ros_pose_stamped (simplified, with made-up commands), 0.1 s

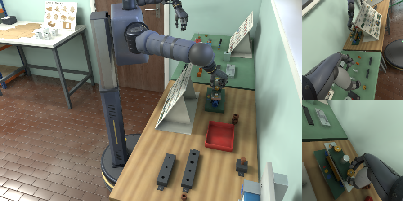R 499 -190 934, 0 -1 -100, 99 15 0, 26, tips 15 25 124, 24 67 125, 6 67 125, -10 41 61, -21 39 55. L 417 398 1094, 0 0 -100, -33 94 0, 57, tips 15 -11 124, 24 -82 125, 6 -83 126, -10 -40 66, -21 -40 59. Base. Camera -6 -1329 1672, 9 82 -56, 99 -13 -4
right_pose: {position: {x: 0.4991, y: -0.1895, z: 0.9335}, orientation: {x: 0.652, y: 0.758, z: -0.002, w: 0.002}}
right_gripper: {position: 0.0263}
right_thumb: {thumb_x: 0.0146, thumb_y: 0.0253, thumb_z: 0.1242}
right_index: {index_x: 0.0235, index_y: 0.0665, index_z: 0.1252}
right_middle: {middle_x: 0.0062, middle_y: 0.0667, middle_z: 0.1247}
right_ring: {ring_x: -0.0098, ring_y: 0.0408, ring_z: 0.0609}
right_little: {little_x: -0.0212, little_y: 0.0393, little_z: 0.0552}
left_pose: {position: {x: 0.4169, y: 0.3980, z: 1.0940}, orientation: {x: -0.168, y: 0.986, z: 0.000, w: 0.001}}
left_gripper: {position: 0.0566}
left_thumb: {thumb_x: 0.0153, thumb_y: -0.0108, thumb_z: 0.1245}
left_index: {index_x: 0.0237, index_y: -0.0822, index_z: 0.1253}
left_middle: {middle_x: 0.0063, middle_y: -0.0826, middle_z: 0.1255}
left_ring: {ring_x: -0.0097, ring_y: -0.0401, ring_z: 0.0658}
left_little: {little_x: -0.0211, little_y: -0.0396, little_z: 0.0592}
base: {forward: 0.0000, left: 0.0000, turn_left: 0.000}

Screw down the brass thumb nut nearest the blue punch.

right_pose: {position: {x: 0.5002, y: -0.1890, z: 0.9335}, orientation: {x: 0.654, y: 0.757, z: -0.001, w: 0.000}}
right_gripper: {position: 0.0252}
right_thumb: {thumb_x: 0.0145, thumb_y: 0.0280, thumb_z: 0.1242}
right_index: {index_x: 0.0235, index_y: 0.0650, index_z: 0.1252}
right_middle: {middle_x: 0.0062, middle_y: 0.0652, middle_z: 0.1247}
right_ring: {ring_x: -0.0098, ring_y: 0.0402, ring_z: 0.0644}
right_little: {little_x: -0.0213, little_y: 0.0393, little_z: 0.0581}
left_pose: {position: {x: 0.4174, y: 0.3989, z: 1.0935}, orientation: {x: -0.168, y: 0.986, z: -0.001, w: 0.001}}
left_gripper: {position: 0.0564}
left_thumb: {thumb_x: 0.0153, thumb_y: -0.0111, thumb_z: 0.1245}
left_index: {index_x: 0.0237, index_y: -0.0824, index_z: 0.1253}
left_middle: {middle_x: 0.0062, middle_y: -0.0829, middle_z: 0.1255}
left_ring: {ring_x: -0.0098, ring_y: -0.0402, ring_z: 0.0654}
left_little: {little_x: -0.0209, little_y: -0.0396, little_z: 0.0593}
